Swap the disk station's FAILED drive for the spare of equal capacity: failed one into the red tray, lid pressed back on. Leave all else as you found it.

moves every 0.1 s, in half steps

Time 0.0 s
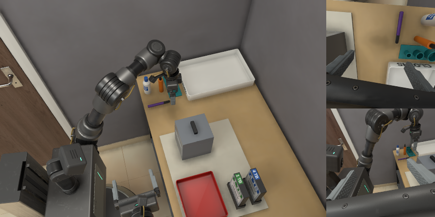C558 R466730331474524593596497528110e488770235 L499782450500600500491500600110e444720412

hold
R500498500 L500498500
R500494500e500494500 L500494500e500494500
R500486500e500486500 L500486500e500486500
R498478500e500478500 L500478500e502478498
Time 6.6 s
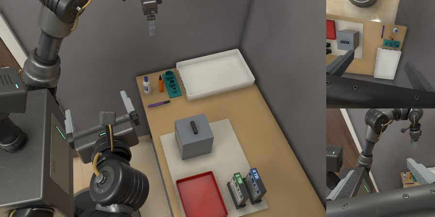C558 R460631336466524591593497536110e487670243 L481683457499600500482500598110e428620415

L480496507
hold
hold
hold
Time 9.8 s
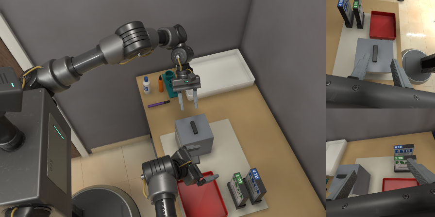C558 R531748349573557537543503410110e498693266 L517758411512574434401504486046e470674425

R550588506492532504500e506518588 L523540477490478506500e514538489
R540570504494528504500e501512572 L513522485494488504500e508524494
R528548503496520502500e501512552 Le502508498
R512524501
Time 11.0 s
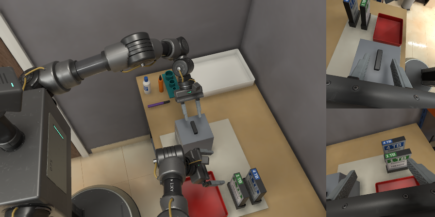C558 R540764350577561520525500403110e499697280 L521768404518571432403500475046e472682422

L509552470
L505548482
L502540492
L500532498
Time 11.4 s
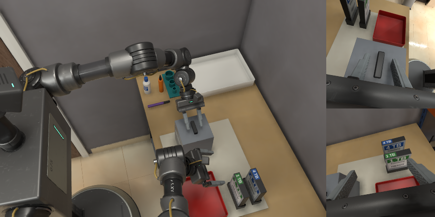C558 R540764350577561520525500403110e499697280 L522777400518571432403500475046e474689419

L500520500
hold
hold
L500498500500500500460
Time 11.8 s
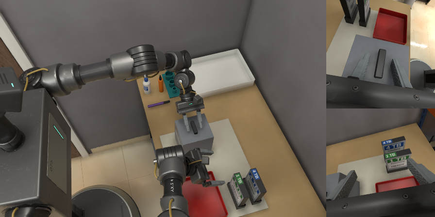C558 R540764350577561520525500403110e499697280 L522780400518571432403500475046e475691420

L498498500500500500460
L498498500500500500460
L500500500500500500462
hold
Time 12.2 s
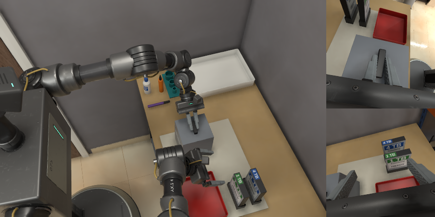C558 R540764350577561520525500403110e499697280 L522780400518571432403500475015e475691420

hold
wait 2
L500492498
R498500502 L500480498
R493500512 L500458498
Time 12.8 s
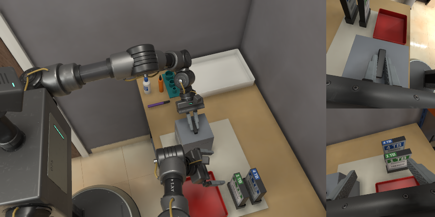C558 R540764350577561520525500403110e499697281 L522779400518570431403500475015e475691419

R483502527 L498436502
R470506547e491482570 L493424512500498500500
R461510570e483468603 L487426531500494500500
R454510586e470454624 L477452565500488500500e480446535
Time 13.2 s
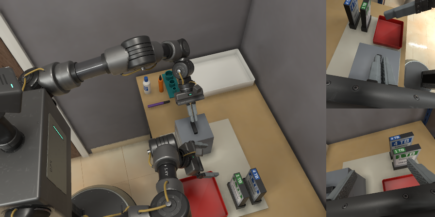C558 R534765360577561520525500403110e498694292 L521764403520571432404500472000e473680418

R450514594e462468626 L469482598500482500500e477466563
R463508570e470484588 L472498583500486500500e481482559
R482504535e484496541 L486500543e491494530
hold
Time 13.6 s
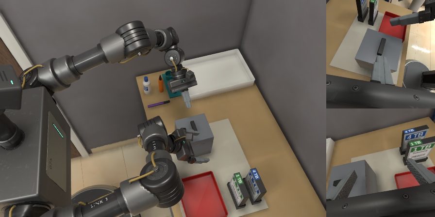C558 R528767373577560519525500403110e493691310 L517763417525570434406501465000e469675428

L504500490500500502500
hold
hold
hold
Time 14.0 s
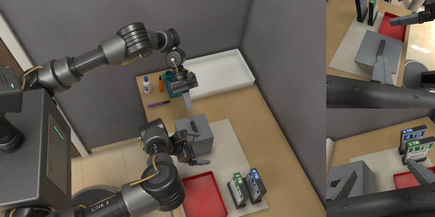C558 R529767371577561520525500403110e493690310 L517763416525571434406500465000e470675428

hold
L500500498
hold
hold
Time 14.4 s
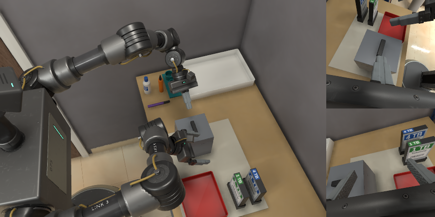C558 R529767371577561520525500403110e493691310 L517763416525571434406500465000e469675428

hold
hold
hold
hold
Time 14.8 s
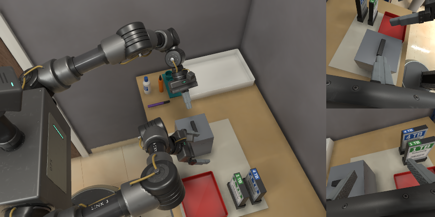C558 R529767372577561520525500403110e493691310 L517764416525571434406500465000e469676428

hold
hold
R506498490 L503506488500502500540
R515498475 L509516474500504500540
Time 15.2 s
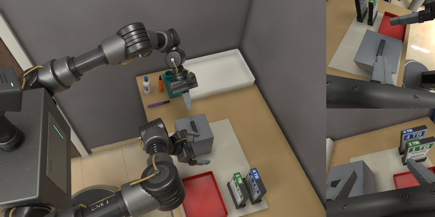C558 R529767371577561519525500403110e493690309 L517764415524571433406500466002e470676428

R528496453 L514526455500508500540
R537496434 L517530445500510500537
R542494426500498500500 L519532441500510500500
R541494428 L517534443500510500500
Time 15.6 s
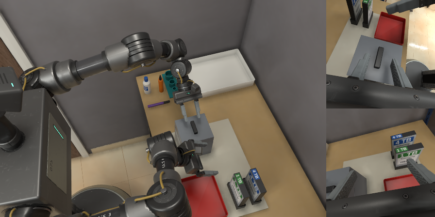C558 R536766358577561520525500403110e496689297 L521770405520571432404500472046e472681423

R533494442 L512536457
R522496459 L507540472500504498500
R511498479 L503540488500502498500
L502534498
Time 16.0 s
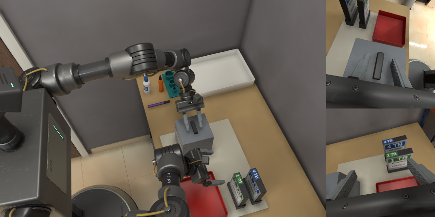C558 R540765351577561520525500403110e498688286 L522778399518571432403500475046e474688419

L500522502
hold
hold
L498498498500500500460
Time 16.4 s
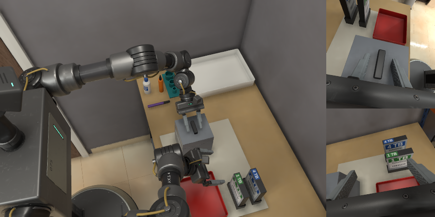C558 R540765351577561520525500403110e498688286 L522780400518571431403500475046e475691419

L500498500500500500460
L500500500500500500460
L500500502500500500462
hold
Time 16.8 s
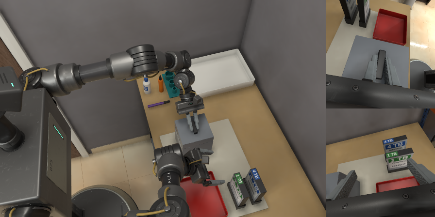C558 R540766351577561520525500403110e498688286 L522780400518570431403500475015e475691419

L498500500
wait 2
L498492500
L498480500
R500498500 L498458500
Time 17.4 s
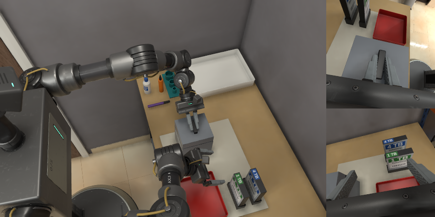C558 R540766351577561520525500403110e498688286 L522778400518570431403500475015e475690419

R498498502 L498440502
R491500514e497496522 L497426512500498500500
R480504535 L491426528500494500500
R465506564 L479450563500488500500e480448537
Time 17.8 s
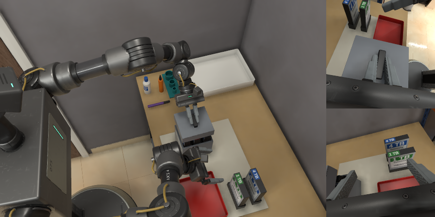C558 R539766354577561520525500403110e498688290 L522766402519571432404500473015e473680418

R452510586 L467480596500484500500e477466563
R443512603 L460498616498480500500e470474586
R441512609 L460502618498480500500e470486586
R439512609 L460504616500478500500e470492582
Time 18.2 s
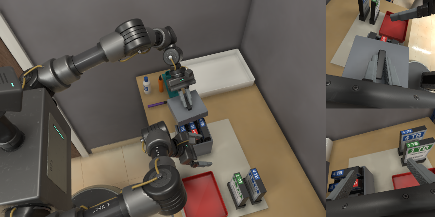C558 R529768373577561520526500403110e493692310 L515763422528570434408500461015e468674433

R441512603 L461504610502480500500e470498574
R443510599 L467500596502482500500e466494574
R444512595 L474500577500486502500e465492564
R456508578 L484500545
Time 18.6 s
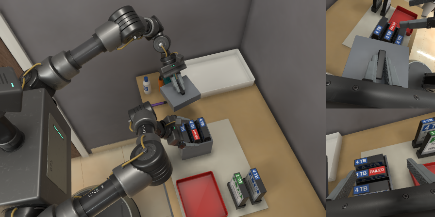C558 R518770392577561520525500403110e483696330 L509764441535571439413500450015e462673447

R469506556e470530541 L495500518500496500500
R487502527e489526517
hold
R502500496
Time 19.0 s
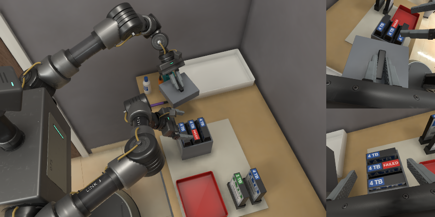C558 R515771400577561520525500403110e479701336 L508764444536571439414500449015e460673448

L498498498
hold
hold
R514510503
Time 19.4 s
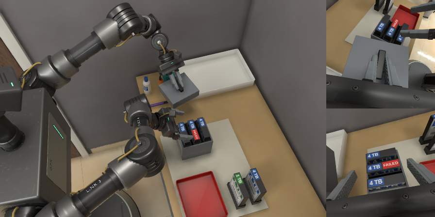C558 R514771400577561520525500403110e479701336 L508764444536571439414500449015e461673448

R530520507
R545534512
R547542514e508546490
R535546510e509556486
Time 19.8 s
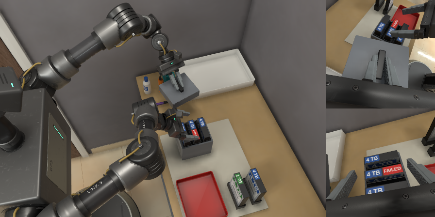C558 R522777402577561520525500403110e480705335 L508764444536571439414500449015e461673448

R518546503e507558484
R506542500e505550486
R500536498e501546488
R498522500e502528492
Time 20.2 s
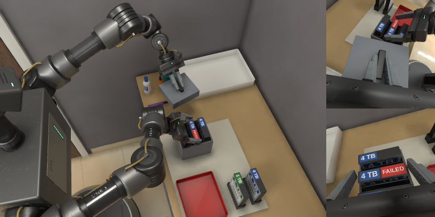C558 R524785403577561520525500403110e480716332 L508764444536571439414500449015e461673448

R498510500e502510496
Re502500498
R498500498500500500460
R500498500500500500460
